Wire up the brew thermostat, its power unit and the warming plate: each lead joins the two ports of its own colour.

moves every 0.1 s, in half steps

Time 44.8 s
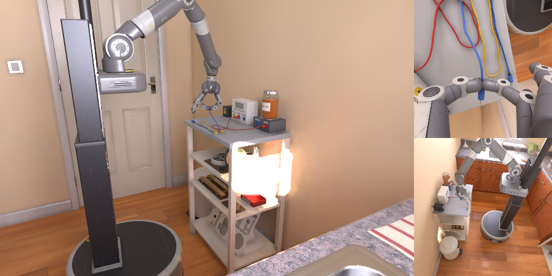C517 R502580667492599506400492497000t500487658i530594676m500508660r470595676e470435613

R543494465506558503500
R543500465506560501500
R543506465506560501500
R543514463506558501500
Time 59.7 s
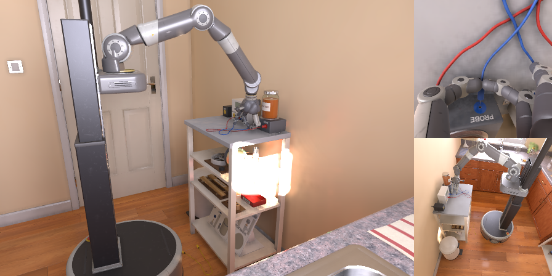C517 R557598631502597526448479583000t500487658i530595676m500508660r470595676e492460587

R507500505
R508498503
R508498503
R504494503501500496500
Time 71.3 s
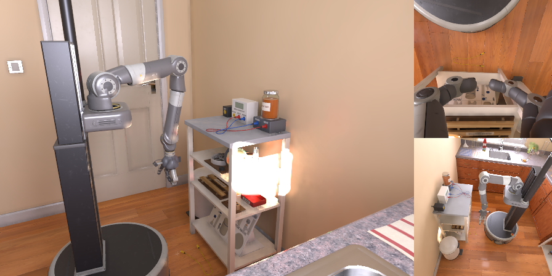C517 R443682628498600504453496588020t500477658i530625657m500521660r470625657e458515627

R500538500e500538500
R500534500e500534500
R500532500e500532500
R500534500e500534500
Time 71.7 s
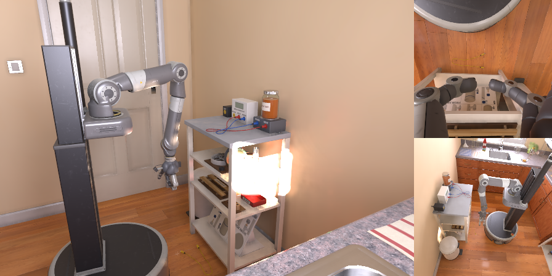C517 R443689628498600504453496588020t500477658i530625657m500521660r470625657e458522627

R500534500e500534500
R500532500e500532500
R500530500e500530500
R500530500e500530500
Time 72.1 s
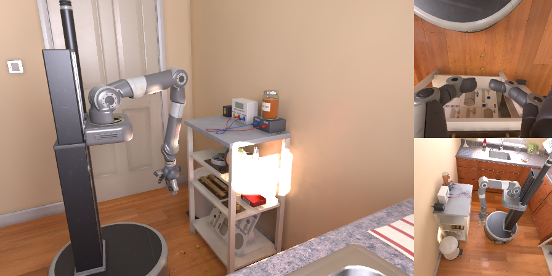C517 R443697628498600504453496588020t500477658i530625657m500521660r470625657e458530627

R500530500e500530500
R500530500e500530500
R500530500e500530500
R500530500e500530500
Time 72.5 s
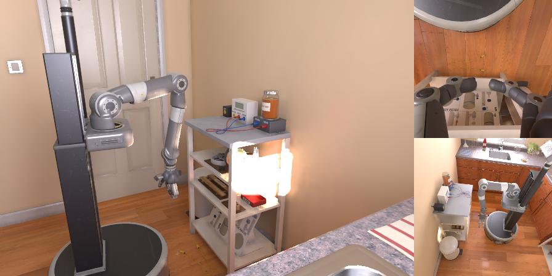C517 R443703629498600504453496588020t500477658i530625657m500521660r470625657e458536627

R500530500e500530500
R500532500e500532500
R500534500e500536500
R500532498e500532500
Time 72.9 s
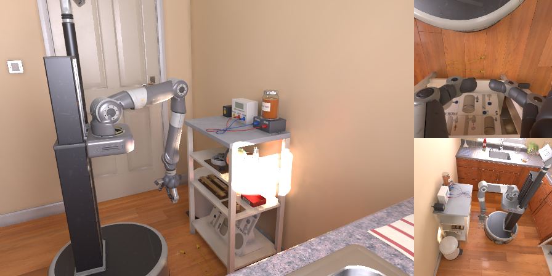C517 R443710629498600504453496588020t500477658i530625657m500521660r470625657e458544627

R500532500e500532500
R500532500e500534500
R500530500e500530500
R500530500e500530500
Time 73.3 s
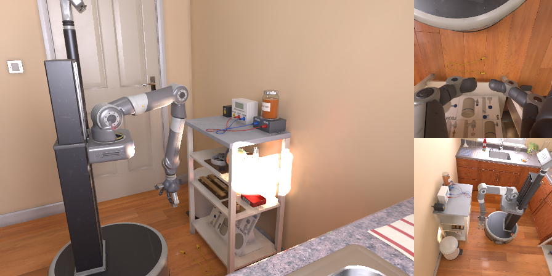C517 R443718628498600504453496588020t500477658i530625657m500521660r470625657e458550627

R500530500e500530498
R500534500e500534500
R500532500e500534500
R500532500e500532500
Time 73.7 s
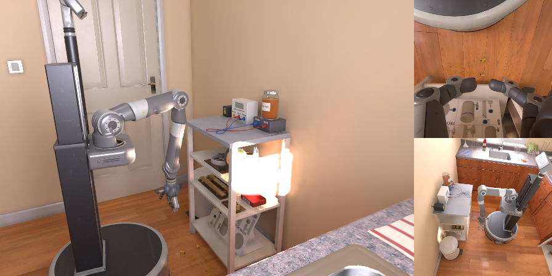C517 R443725628498600504453496588020t500477658i530625657m500521660r470625657e458558627

R500532500e500534500
R500532500e500532500
R500532500e500532500
R500532500e500532500
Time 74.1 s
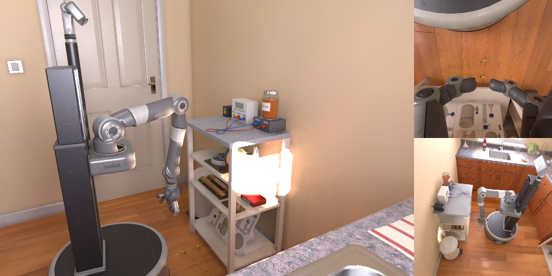C517 R443732628498600504453496588020t500477658i530625657m500521660r470625657e458565627

R500532500e500532500
R500528500e498530500
R500522500e498522498
R500516500e498516498
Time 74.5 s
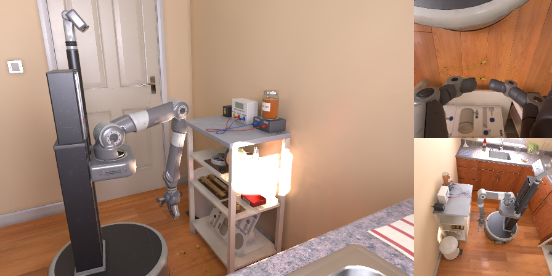C517 R443738629498600504453496588020t500477658i530625657m500521660r470625657e458571627

R498510498
hold
hold
hold
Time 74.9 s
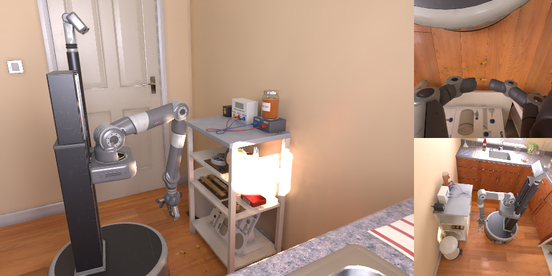C517 R443739628498600504453496588020t500477658i530625657m500521660r470625657e458572626

hold
R505510505500488500500t500501500m500499500
R510520510500474500500
R514532515500460500500
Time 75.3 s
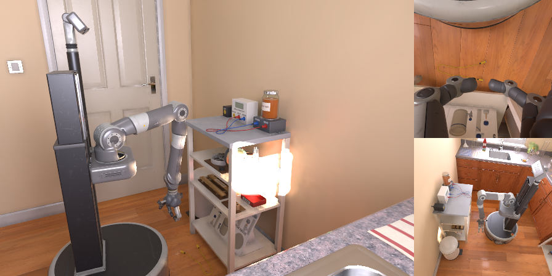C517 R445742630497600504441495581019t500478658i530625657m500520660r470625657e457574628

R519540518500448500500
R523546518500442500500
R523546520500440500500
R522546522500438500500
